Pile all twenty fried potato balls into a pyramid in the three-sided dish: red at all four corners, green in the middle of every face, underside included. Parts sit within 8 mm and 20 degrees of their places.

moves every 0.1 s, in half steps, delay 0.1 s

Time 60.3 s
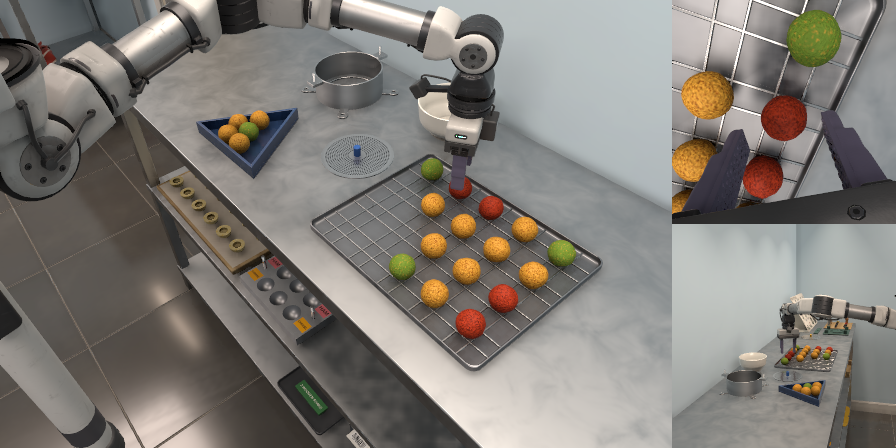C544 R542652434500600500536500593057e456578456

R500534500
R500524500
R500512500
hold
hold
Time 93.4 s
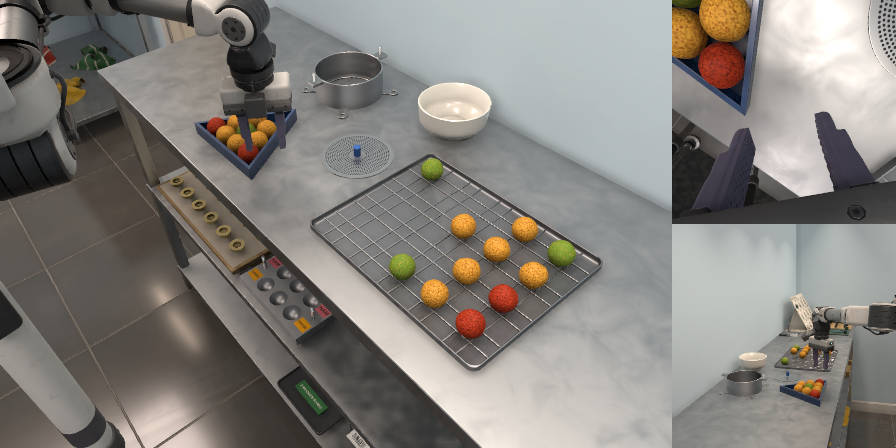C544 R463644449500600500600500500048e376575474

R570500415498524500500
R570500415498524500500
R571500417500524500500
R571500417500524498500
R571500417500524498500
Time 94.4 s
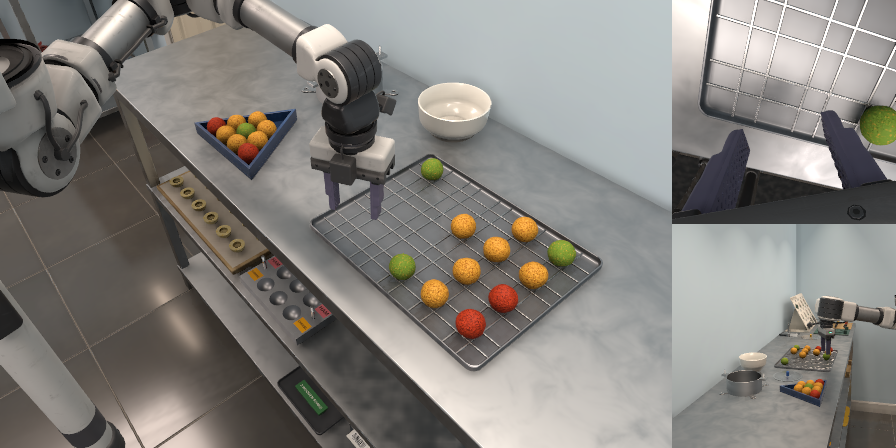C544 R500644404500600500590500456057e437575468

R569500418500524500500
R569500418500524500500
R570500415500524498500
R571500417500524498500
R569500418500524498500
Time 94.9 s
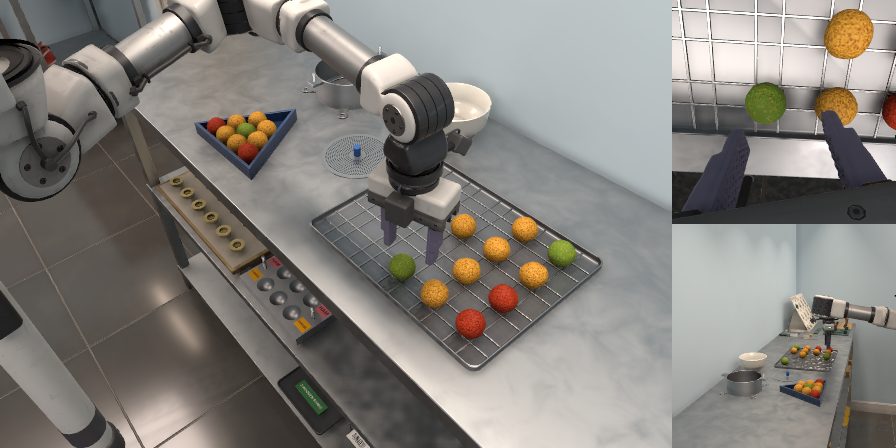C544 R519644382500600500578500437057e461577451

R567502420500524500500
R561508428500522500500
R550514441500518498500
R534518461500512498500
R520518479500508498500
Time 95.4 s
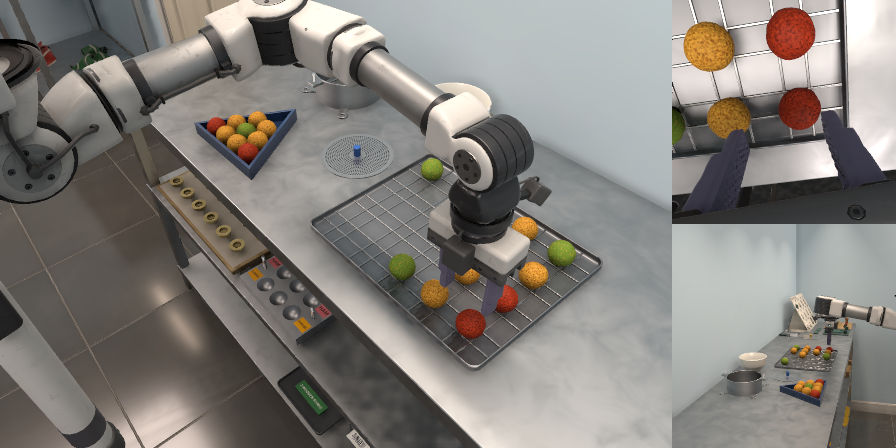C544 R533647365499600501565501424057e475581434

R508512492
hold
hold
hold
R498512499
R495526497
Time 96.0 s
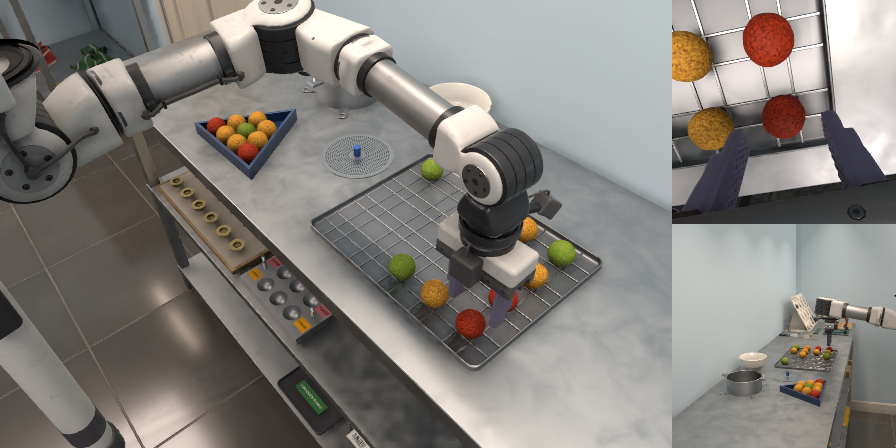C544 R534649364500600500564500423057e476582433

R498536499
R500540500500502500483
R500534500
R498524500
R500512500
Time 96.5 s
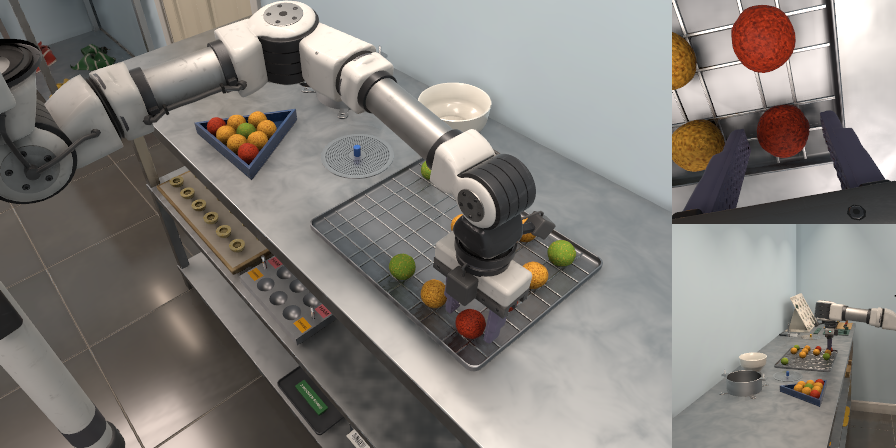C544 R534657363500600500563500423048e476586433

hold
hold
R500500500500500500493
hold
hold
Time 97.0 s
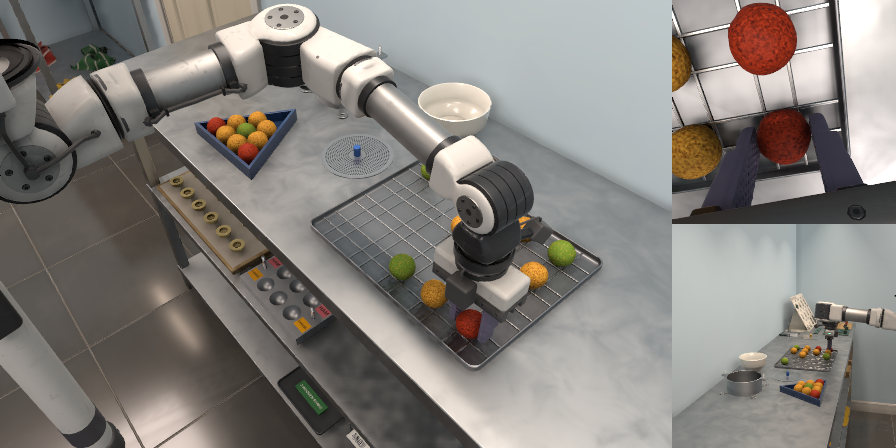C544 R533659363500600500563500423037e477587433

hold
hold
R500480500500500500507
R499460502
R489440521
R475432543
